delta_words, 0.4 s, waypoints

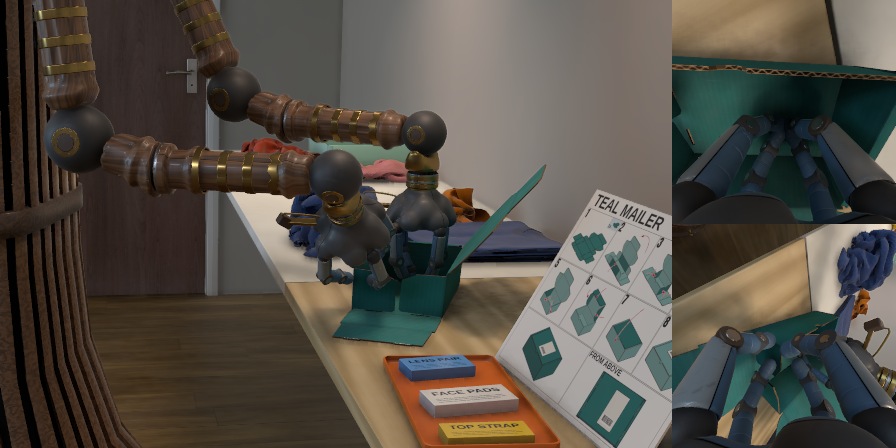R 57 439 1764, 18 67 72, 77 -55 32, 40, tips 0 -30 179, 12 -5 167, 0 30 179, -31 0 179. L 169 502 1900, 0 100 1, -56 0 83, 2, tips 0 11 179, 12 0 179, -1 -11 179, -13 1 179. Base. Camera 1323, 1 20 98, 100 -3 0

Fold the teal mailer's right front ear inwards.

R left 3 down 5 away 48 tipaway 0 close 1t500501500i538511518m500500500r502501499 L left 4 down 14 near 2 tipnear 1 close 2t500498499i500499500m501499500r501498500 B500500501
